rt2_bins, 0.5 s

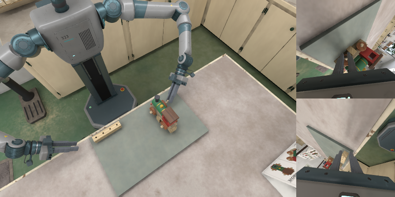R 536 -308 76, 27 72 -64, -91 -2 -41, 30. L 596 290 68, 42 -70 -58, 81 0 59, 14. Base. Camera 937 -64 1008, -40 24 -88, 55 83 -3

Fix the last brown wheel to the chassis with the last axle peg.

0 128 128 128 128 128 128 195 128 122 127 128 128 128 255 128 128 128
